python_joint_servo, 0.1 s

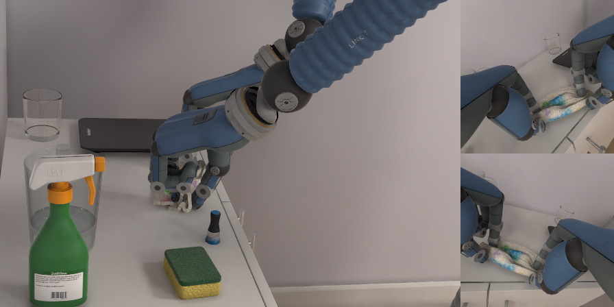R joints 120 20 34 109 -131 -48 137, 748 -169 28, 15 17 -97, 92 -39 8, 2, tips 26 54 198, 29 92 201, 11 70 120, -18 64 106. L joints 118 -1 24 83 -3 1 -10, 803 -37 29, -1 -22 -98, -92 38 -7, 0, tips 26 -54 198, 30 -90 201, 11 -70 120, -18 -65 106. Torso joints 198. Camera 1049 1180 652, -23 -89 -40, -97 21 10
right.servo_j([2.103, 0.357, 0.592, 1.899, -2.282, -0.830, 2.391])
right.gripper.move(0.002)
right.move_thumb(0.026, 0.054, 0.198)
right.move_index(0.029, 0.092, 0.201)
right.move_middle(0.011, 0.070, 0.120)
right.move_ring(-0.018, 0.064, 0.106)
left.servo_j([2.066, -0.015, 0.418, 1.446, -0.058, 0.017, -0.181])
left.gripper.move(0.000)
left.move_thumb(0.026, -0.054, 0.198)
left.move_index(0.030, -0.090, 0.201)
left.move_middle(0.011, -0.070, 0.120)
left.move_ring(-0.018, -0.065, 0.106)
torso.move(0.198)

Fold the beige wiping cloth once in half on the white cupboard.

right.servo_j([2.101, 0.357, 0.591, 1.898, -2.277, -0.826, 2.387])
right.gripper.move(0.000)
right.move_thumb(0.026, 0.059, 0.198)
right.move_index(0.029, 0.092, 0.200)
right.move_middle(0.011, 0.070, 0.119)
left.servo_j([2.065, -0.016, 0.416, 1.446, -0.058, 0.012, -0.181])
left.move_thumb(0.026, -0.059, 0.198)
left.move_index(0.031, -0.082, 0.200)
left.move_middle(0.011, -0.070, 0.119)
